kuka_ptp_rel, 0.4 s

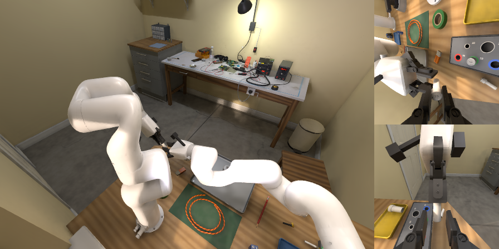R joints 30 77 65 80 13 -13 -79, 358 428 138, 0 94 -34, 100 0 0, 34. L joints -49 6 2 126 28 86 120, 360 489 164, 0 -71 -70, 0 70 -71, 19. Camera -88 43 816, 64 38 -66, 51 -86 0

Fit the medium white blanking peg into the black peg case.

R: PTP_REL {A1 -13.89, A2 -4.29, A3 4.67, A4 19.52, A5 -1.70, A6 -5.60, A7 0.53}
L: PTP_REL {A1 0.89, A2 -4.83, A3 0.13, A4 4.12, A5 -3.20, A6 -6.21, A7 1.39}
L: GRIP(0.0)
